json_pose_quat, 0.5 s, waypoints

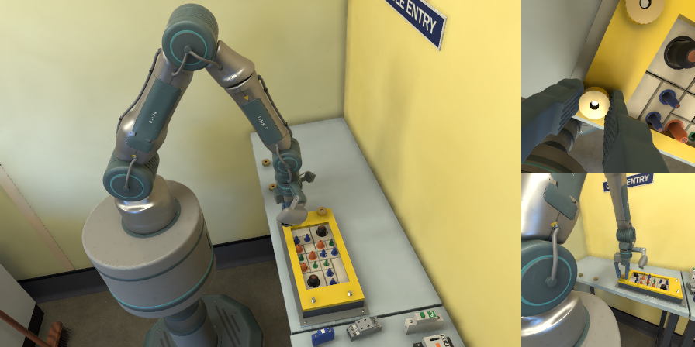R 398 -178 62, 1 0 -100, -17 -99 0, 27. Base. Camera 40 -889 973, 27 69 -67, 89 -45 -11
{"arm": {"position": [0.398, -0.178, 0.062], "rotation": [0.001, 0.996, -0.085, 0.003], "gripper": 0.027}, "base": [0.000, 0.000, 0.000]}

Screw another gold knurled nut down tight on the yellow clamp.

{"arm": {"position": [0.398, -0.178, 0.061], "rotation": [0.001, 0.997, -0.083, 0.002], "gripper": 0.038}}
